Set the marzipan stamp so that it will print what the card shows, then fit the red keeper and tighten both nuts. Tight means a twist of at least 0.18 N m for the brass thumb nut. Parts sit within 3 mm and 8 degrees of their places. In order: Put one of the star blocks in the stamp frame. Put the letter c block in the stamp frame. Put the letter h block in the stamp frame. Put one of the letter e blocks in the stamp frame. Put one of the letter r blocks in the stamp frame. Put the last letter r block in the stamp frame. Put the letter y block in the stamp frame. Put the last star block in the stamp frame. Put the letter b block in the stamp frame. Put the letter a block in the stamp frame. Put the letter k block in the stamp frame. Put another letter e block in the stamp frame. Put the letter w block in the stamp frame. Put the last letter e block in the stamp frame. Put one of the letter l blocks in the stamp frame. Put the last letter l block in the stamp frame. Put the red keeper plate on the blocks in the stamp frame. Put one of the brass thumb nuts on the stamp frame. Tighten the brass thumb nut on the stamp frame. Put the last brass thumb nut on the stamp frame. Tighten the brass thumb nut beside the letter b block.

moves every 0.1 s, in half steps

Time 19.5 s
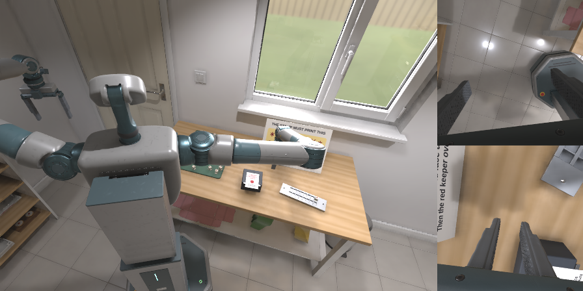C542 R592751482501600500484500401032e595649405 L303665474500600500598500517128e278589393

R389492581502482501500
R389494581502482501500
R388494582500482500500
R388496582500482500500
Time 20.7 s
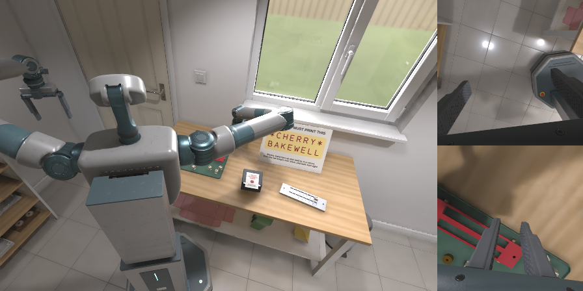C542 R535750525500600500516500401032e578646462 L303665474500600500598500518128e278589392

R389502581502484501500
R389504581502482501500e410504607
R389506581502482501500
R391508581502482501500
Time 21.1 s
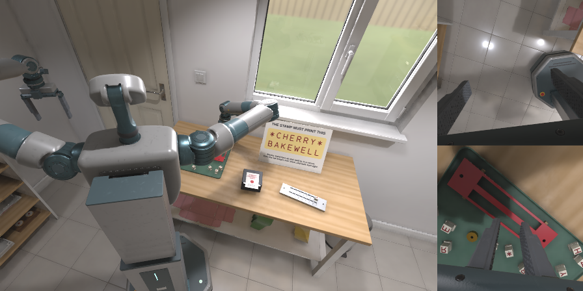C542 R516751540500600500526500403032e564647479 L303665474500600500598500517128e278589392

R392510580500482500500
R392512580500482500500
R389512581502482501500
R391514581502482501500
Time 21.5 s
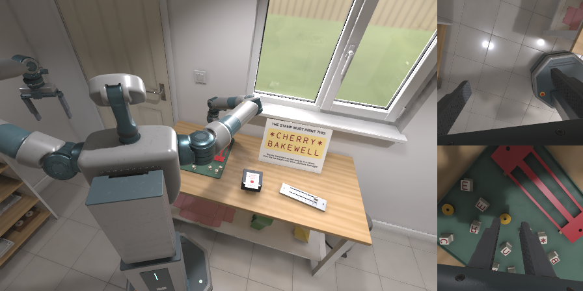C542 R497753554500600499536499407032e546650494 L303665474500600500598500518128e278589392

R391516581503484499500
R391516581503484499500
R396522577503488499500
R403530572502490501500
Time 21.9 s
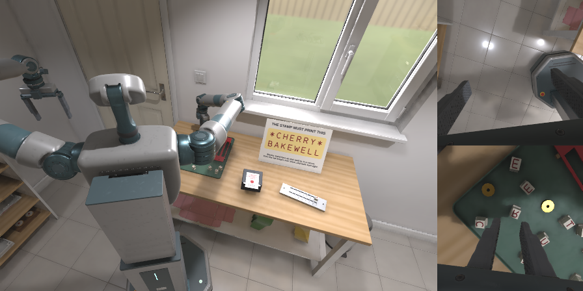C542 R479757568500600499545499411032e523656504 L303665474500600500598500518128e278589392

R424540556
R452542536
R480534517
hold
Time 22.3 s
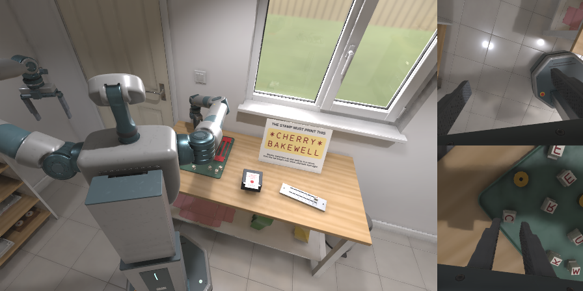C542 R468764576500600499547499412032e506664507 L303666474500600500598500517128e278589392

hold
hold
hold
R501498498
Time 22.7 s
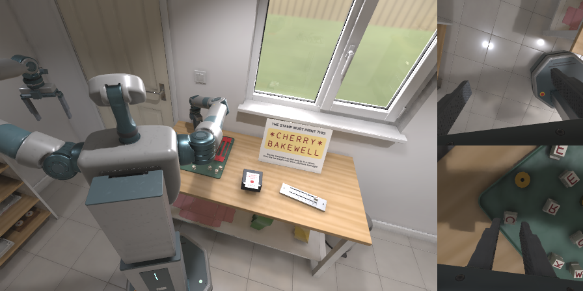C542 R468764576500600500547500412032e506664507 L303665474500600500598500517128e278589392

hold
hold
R505498496
hold
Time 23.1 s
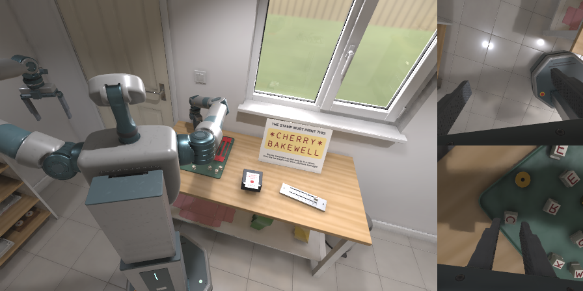C542 R468764576500600500547500412032e506664507 L303665474500600500598500518128e278589392

hold
hold
R503514499
R504530500
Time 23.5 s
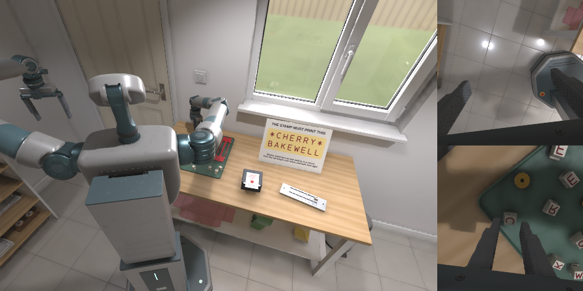C542 R468766576500600500547500412032e507665507 L303665474500600500598500518128e278589392

R504540497
R504534497
R501522498
R501512498
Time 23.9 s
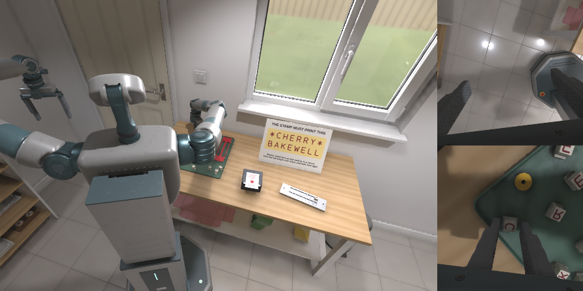C542 R469772576500600500547500412032e504669506 L303665474500600500598500518128e278589392

R501504498
hold
hold
R502498496502502501468
hold
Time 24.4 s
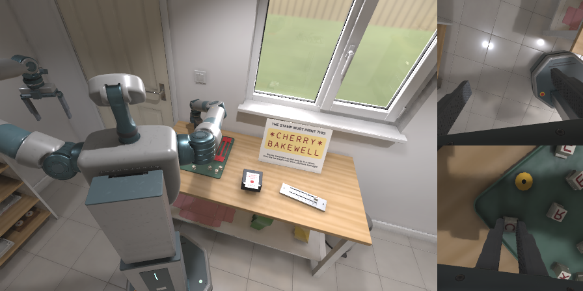C542 R468772576500600500546500411018e503670506 L303665474500600500598500517128e278589392

hold
hold
R504486497
R504464497
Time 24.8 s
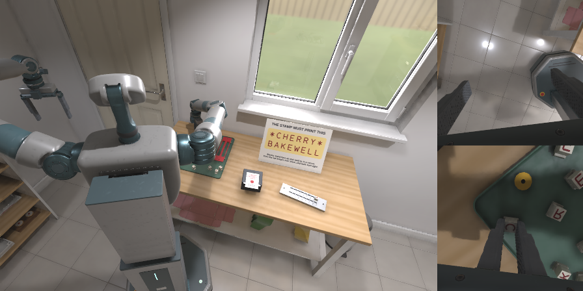C542 R468771576500600500546500411018e504669506 L303665474500600500598500518128e278589392

R515438488e533450506
R538422470e570436500
R565424448500504500500
R589442431497508501500
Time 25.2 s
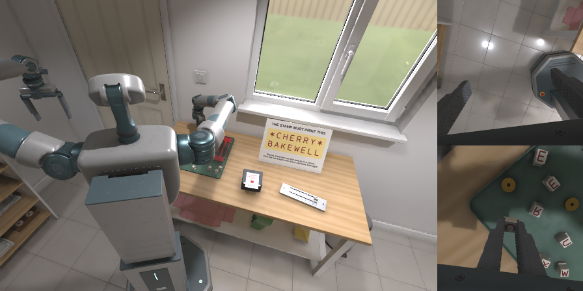C542 R475759571500600502545501411018e516659506 L303666474500600500598500517128e278589392

R602460419497514501500
R610472417497516501500
R609478414498518499500
R609478414498518499500
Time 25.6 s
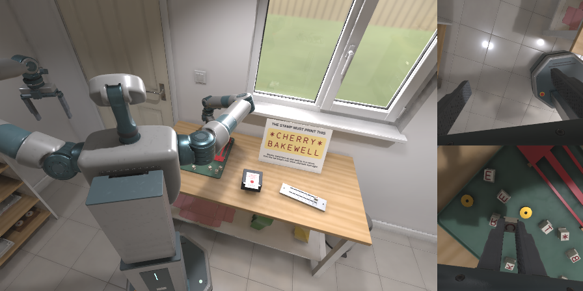C542 R493754558500600501537501407018e539652497 L303665474500600500598500518128e278589392

R609480414498518499500
R611480415497518501500
R612484413497518501500e598480422
R610484412497518501500
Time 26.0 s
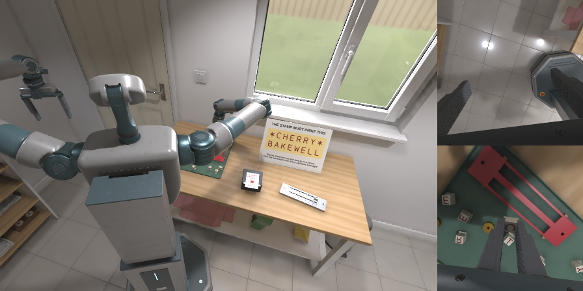C542 R512751543500600501527501404018e558648484 L303665474500600500598500518128e278589392

R609486414500518500500
R607488413498518499500
R608490416498518499500
R608492416498518499500
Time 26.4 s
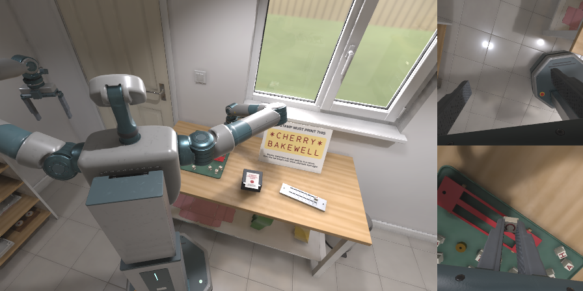C542 R530749529500600501516500401018e573646468 L303665474500600500598500518128e278589392

R608494416500518500500
R609496414500518500500
R607496413500518500500
R607496413498518499500
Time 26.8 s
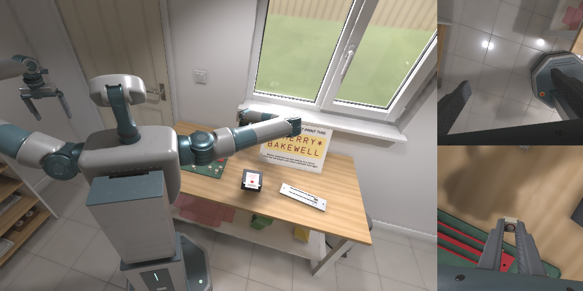C542 R546749516500600501507501400018e585647448 L303665474500600500598500518128e278589392

R608496416498518499500
R608496416498518499500
R608496416500518500500
R607496413500518500500
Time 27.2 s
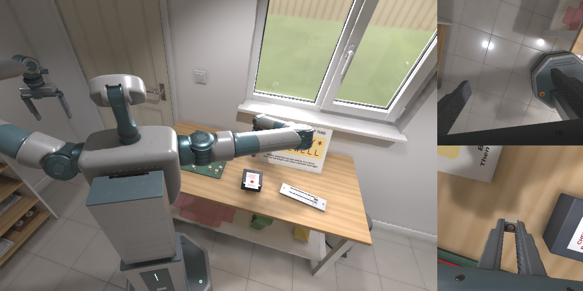C542 R567749500500600500495500400018e592648429 L303665474500600500598500518128e278589392

R607496413500518500500e517508392
R606498415500518500500e512510396
R606498415501518498500e508512401
R606500415499518497500e503510410
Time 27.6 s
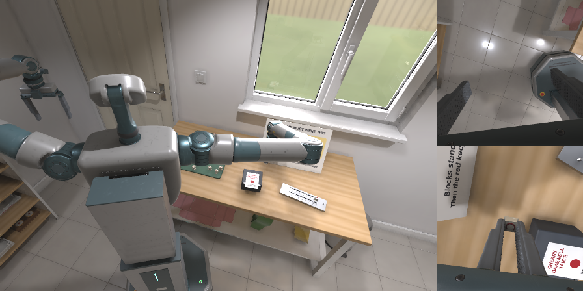C542 R583748488499600501485501401018e595649409 L303665474500600500598500518128e278589392

R609502414499518497500
R608504416500518500500
R608506416500518500500
R606508415500518500500e494506436
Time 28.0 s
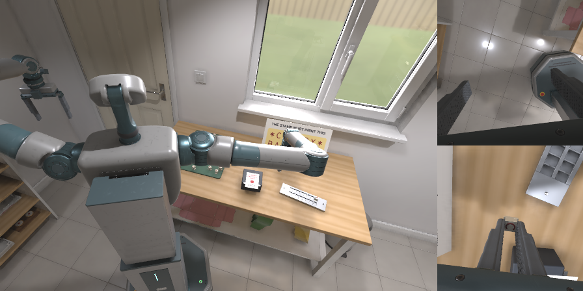C542 R605750472499600500473500404018e595650395 L303665474500600500598500518128e278589393

R606508415499518497500e493508443
R606512415499518497500e492510449
R606512415501518498500e495508461
R606514415501518498500e493508465
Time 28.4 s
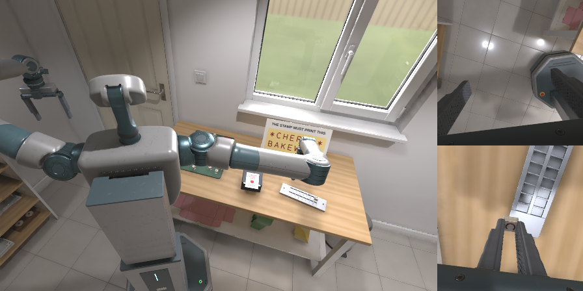C542 R623752457500600500463500407018e593651386 L303665474500600500598500518128e278589393

R606516415500518500500e493508474
R606516415501518498500e496514482
R602522419499514497500e499520497
R595532425499510497500
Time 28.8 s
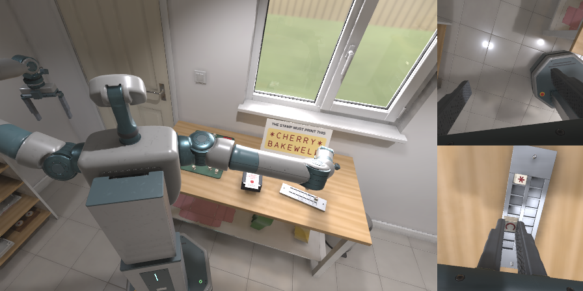C542 R641755443500600500454500411018e593654382 L303665474500600500598500518128e278589393

R575538442
R549542462
R523532482
R506518492
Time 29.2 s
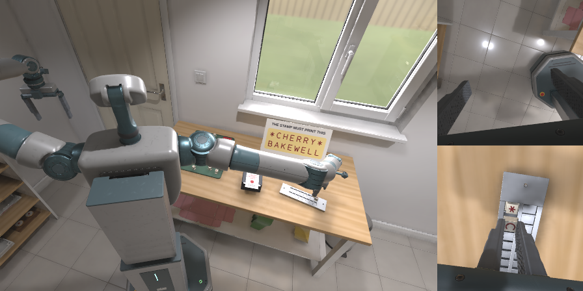C542 R649762437500600500453500412018e593658385 L303665474500600500598500518128e278589393

hold
hold
hold
hold
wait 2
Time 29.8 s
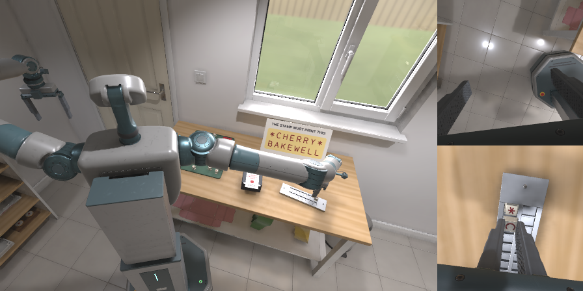C542 R649763437500600500453500412018e593658386 L303665474500600500598500518128e278589393

hold
R496498498
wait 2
R498496499
hold
R498498499
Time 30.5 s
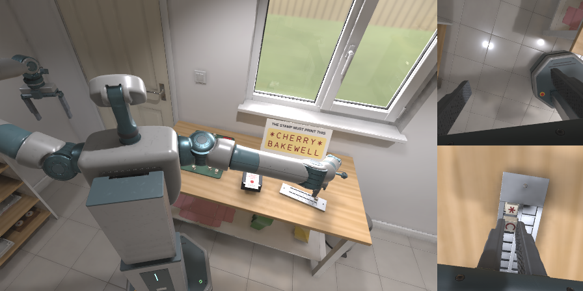C542 R649763437500600500453500412018e593658386 L303665474500600500598500518128e278589393

R500512500
R500524500
R502530501
R500526500
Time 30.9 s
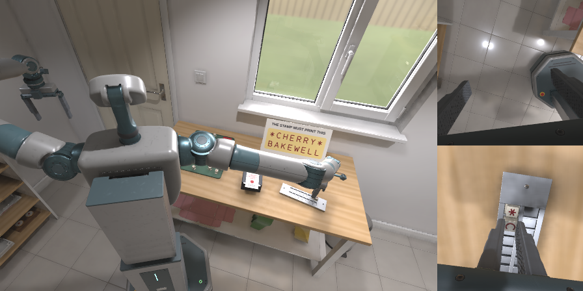C542 R649767438500600500453500412018e593659387 L303665474500600500598500518128e278589393

R500520500
R499516497
R500516496
R500518496
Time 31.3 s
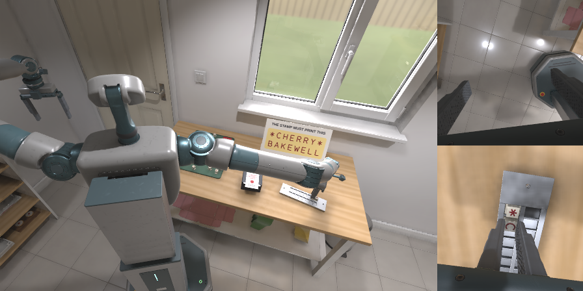C542 R649769438501600500453500412018e593661389 L303666473500600500598500518128e278589393

R502518496
hold
hold
hold
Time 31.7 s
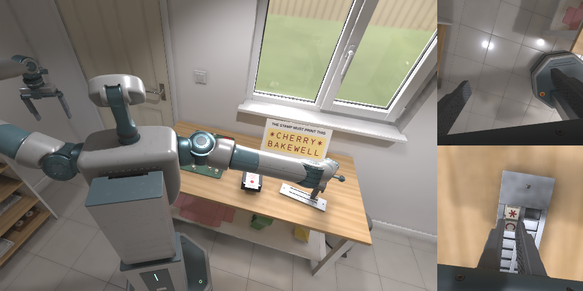C542 R649770438500600500453500412018e593661389 L303665474500600500598500518128e278589393

hold
R502506496500500500510
R502506496500500500506
hold
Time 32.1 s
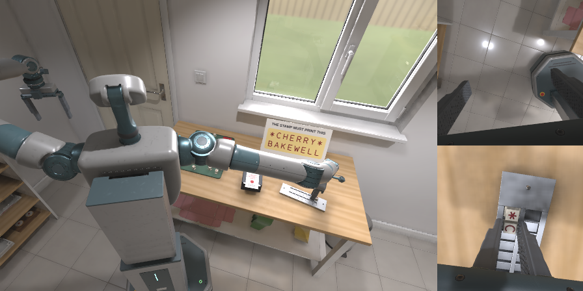C542 R649771437500600500453500412024e593662390 L303665474500600500598500518128e278589393

hold
R498492499
R496472500e498492486
R487452503
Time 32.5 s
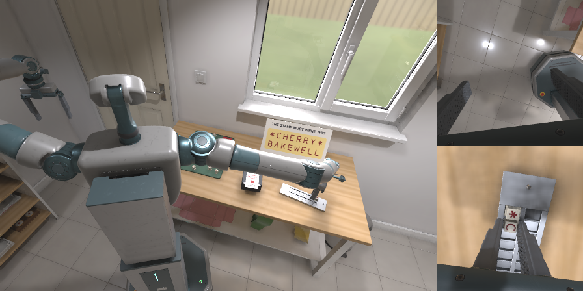C542 R649769438500600500453500412024e593661389 L303665474500600500598500518128e278589393

R460436518500498500500
R426434532500494500500
R398444547500484500500e498460463
R382458550500474500508e498474470
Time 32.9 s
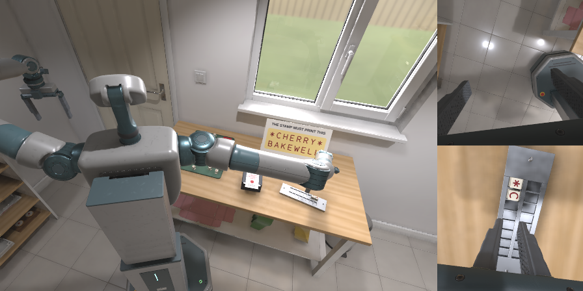C542 R637759443501600500458500409026e593654382 L303665474500600500598500518128e278589393

R376468554501466503500
R374474553501462503500
R373476550501460503500e501484498
R371476546499460502500e502486505
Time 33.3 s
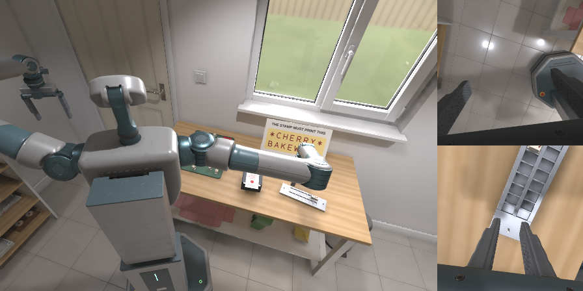C542 R618755452501600500476500403032e592650380 L303665474500600500598500518128e279589393

R370476544500460500500e503492513
R369476541499460502500e504490518
R369478541501460503500e505496525
R370478539501460503500e507494535
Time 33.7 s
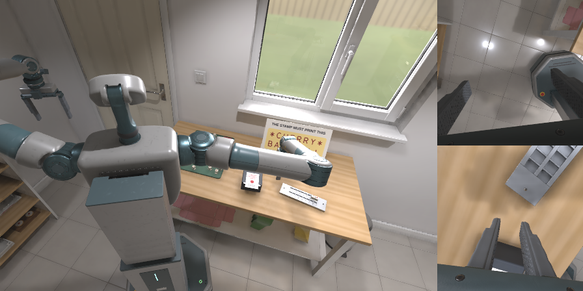C542 R594751460501600500503500400032e593649382 L303665474500600500598500518128e278589393

R368478538501460503500e508496542
R367480536500460500500e509498554
R367482536499460502500e508500567
R369484537499460502500e508500576
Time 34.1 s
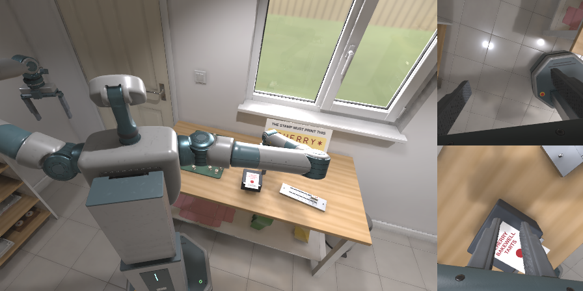C542 R574748466501600500523500403032e594648390 L303665474500600500598500518128e278589393

R370490539501460503500
R369496541501462503500
R370504544500462500500
R371510546499460502500
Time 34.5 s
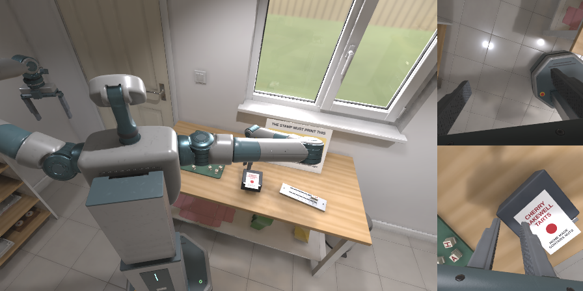C542 R552747473500600500545500411032e595648408 L303665474500600500598500518128e278589393

R373518550500460500500
R376524554501460503500
R378532554501462503500
R384540555499464502500e444512662
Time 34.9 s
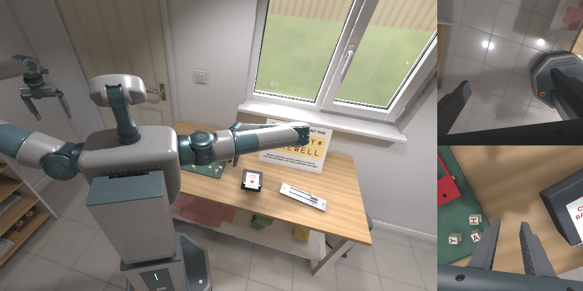C542 R528752484500600500567500426032e590649434 L303665474500600500598500517128e278589393

R395550552500472500500e438512652
R409558546502482501500
R438556529
R463546515
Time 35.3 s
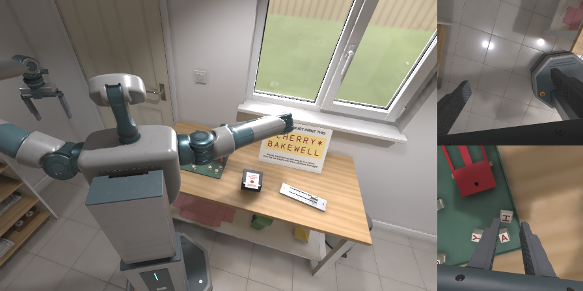C542 R514761491500600500574500433032e580652458 L303665474500600500598500517128e278589392

R487528504
hold
hold
hold
hold
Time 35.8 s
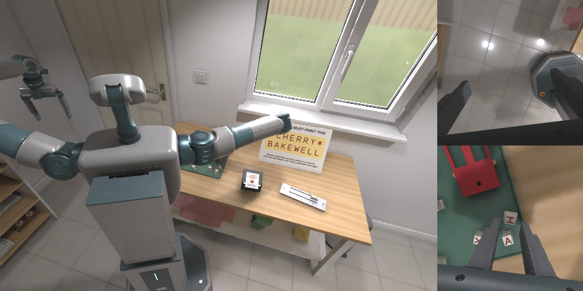C542 R512764492500600500574500433032e578653460 L303665474500600500598500518128e278589392

hold
hold
R502498496
hold
hold
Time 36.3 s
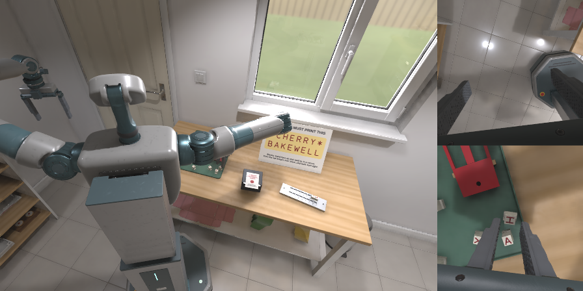C542 R512764492500600500574500433032e578653460 L303665474500600500598500518128e278589392

hold
R502516501500498500500
R501530503
R502540501
R502534501
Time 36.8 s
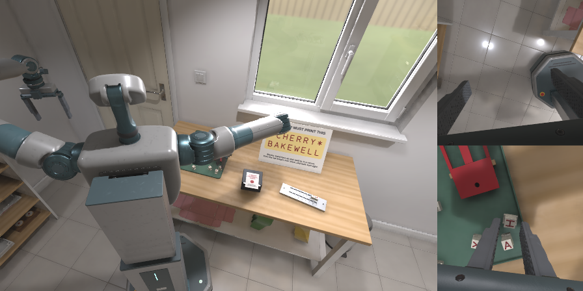C542 R513768492500600500575500434032e577655461 L303665474500600500598500518128e278589392

R501524498
R500514500500500500500
hold
hold
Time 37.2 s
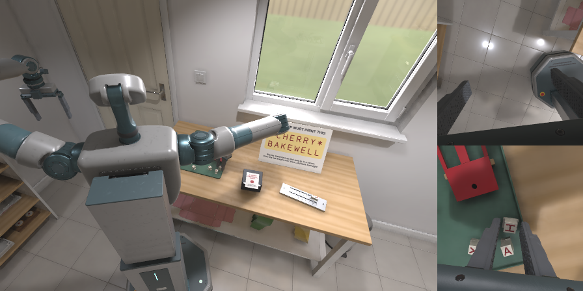C542 R513772492500600500575500434032e576657463 L303665474500600500598500518128e278589392

hold
R501498498500500500468
hold
hold
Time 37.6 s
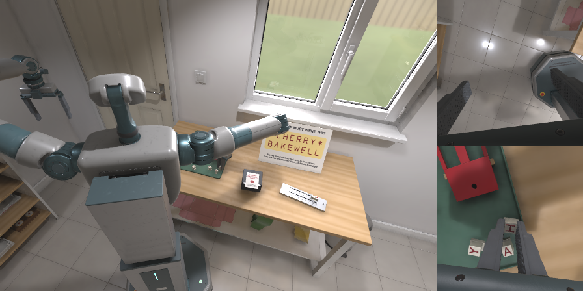C542 R513772492500600500575500434018e576657463 L303665474500600500598500518128e278589392

hold
R499494497
R499474497
R505450496
R523424489
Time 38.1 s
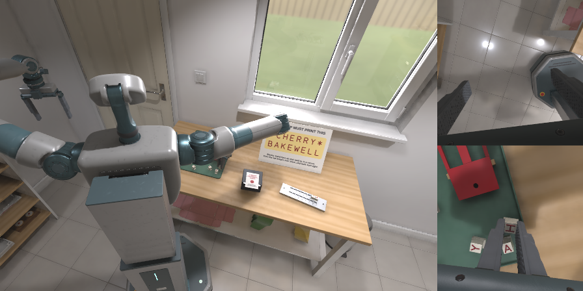C542 R513769492500600500575500434018e577655461 L303665474500600500598500518128e278589392

R547410479500502500500
R578412466500510500500
R599426456500520500500
R612440452498532499500
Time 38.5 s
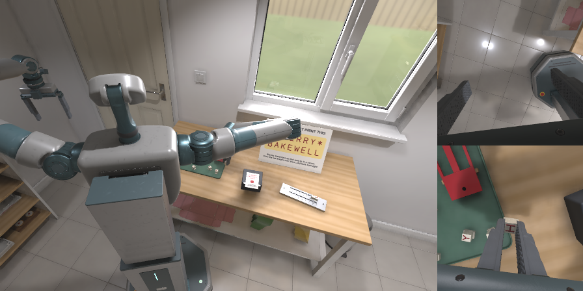C542 R524754488500600500572501430018e587649444 L303665474500600500598500517128e278589392

R616448449498538499500
R618456448498540499500e533496351
R620462449501542498500
R621470447501542498500
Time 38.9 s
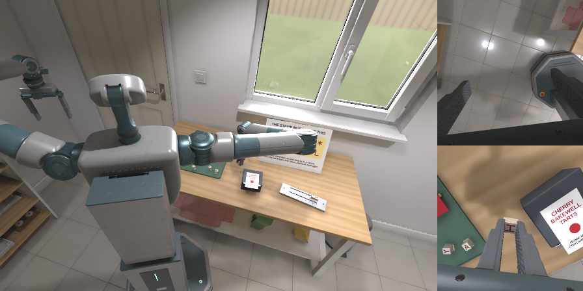C542 R544746479499600500554500416018e594648418 L303665474500600500598500518128e278589392

R624478446499542497500
R625488445498542499500e501504379
R627498446498542499500e495510390
R624506446500542500500
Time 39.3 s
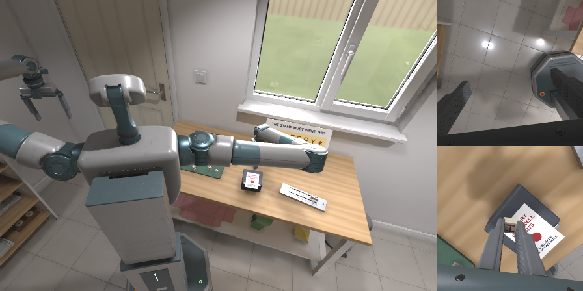C542 R565744470499600500531500405018e595649396 L303665474500600500598500518128e278589393

R624512446501540498500
R624518446501540498500e489502429
R624522446499540497500e490502441
R624524446501542498500e490508454
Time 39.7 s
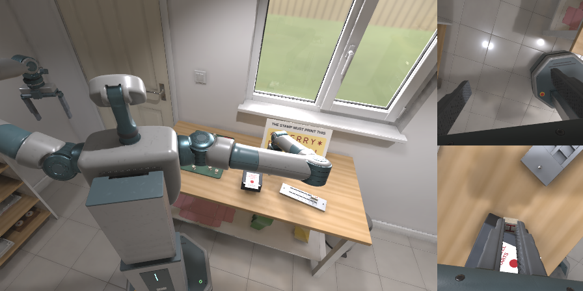C542 R584746463499600500510500401018e593650382 L303665474500600500598500518128e278589393

R625522449501542498500e491508464
R625522449501542498500e492510471
R625520449501542498500e494512477
R625520449499542497500e497510489
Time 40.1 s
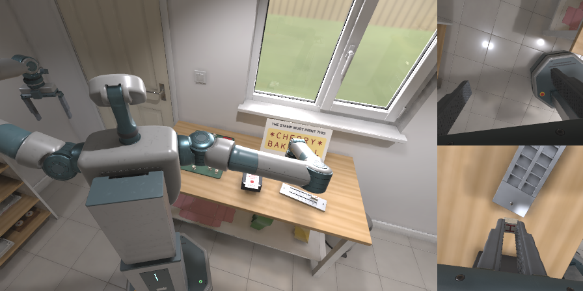C542 R605750454499600500485500401018e591651376 L303665474500600500598500518128e278589393

R626518452499540497500e498516499
R625516454499540497500
R624518455501536498500
R617526459501526498500e505520530
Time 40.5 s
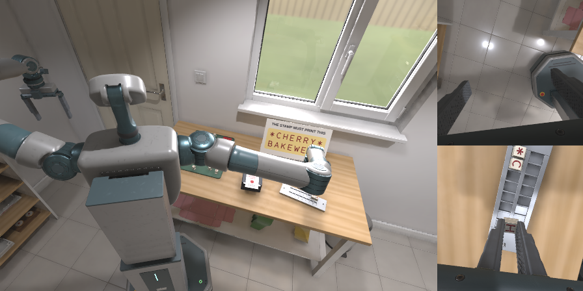C542 R629754445499600500459499409018e592654377 L303665474500600500598500517128e278588393

R604536463501516498500e506528537
R574540475
R543538486
R517524493
